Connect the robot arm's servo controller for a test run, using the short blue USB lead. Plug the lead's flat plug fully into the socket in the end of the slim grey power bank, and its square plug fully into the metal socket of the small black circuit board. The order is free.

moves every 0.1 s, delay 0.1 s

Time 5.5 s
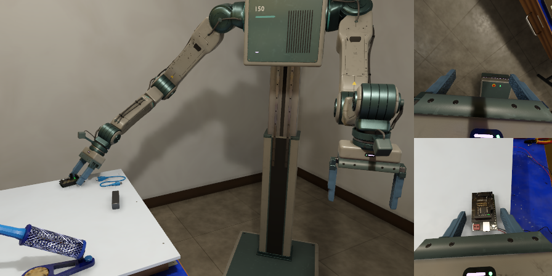C518 R372626535445570455436500577070e450552629 L579583408500600500405500531110e607549491

hold
hold
hold
hold
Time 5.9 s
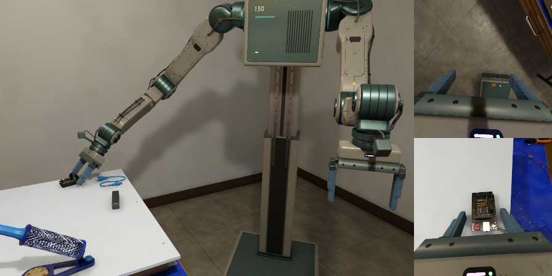C518 R372626535445571455436500577070e449551629 L579583407500600500405500531110e607549491

hold
R500495499
R499493499500501500460
R499493499500501500460
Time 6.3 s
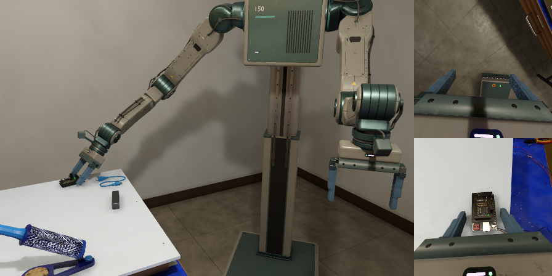C518 R372626535445571455436500577070e449551629 L579583408500600500405500531110e607549491

R500495500500501500460
hold
hold
R501498500500500500460
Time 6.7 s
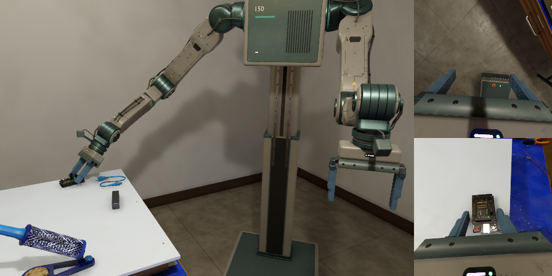C518 R371625535445571456437500578045e449551629 L579583408500600500405500531110e607549491

R501498500500500500490
R502498500500500500490
R502498501500500500490
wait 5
R501487502499504497500
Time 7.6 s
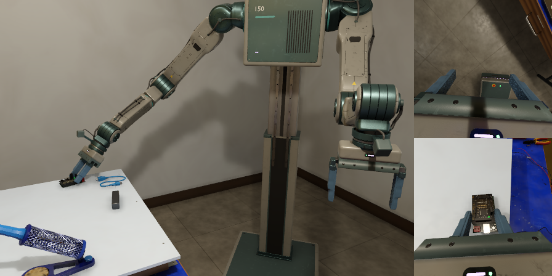C518 R371625535445571456437500578045e449551629 L579583408500600500405500531110e607549491

R502477505498510492500
R503471508497518485500
R506472512496524479500
R506476515495528476500
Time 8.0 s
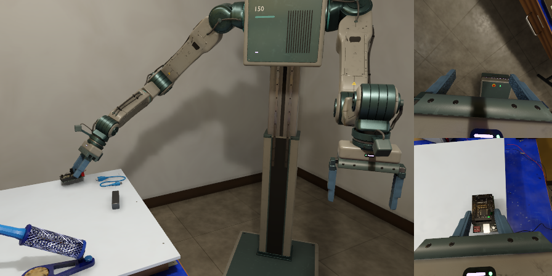C518 R372618537448577462451510586045e444545631 L579583408500600500405500531110e607549491

R507481518494530475500
R507485521494531474500
R507488523495531474500
R507490524495531474500
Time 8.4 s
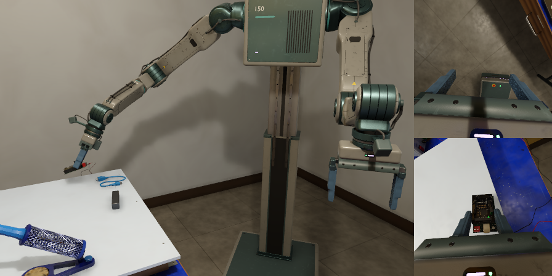C518 R374613543461587472487525596045e438536634 L579583407500600500405500531110e607549491

R507491524495531474500
R507493525495531474500
R507493525494531474500
R507495525494531474500
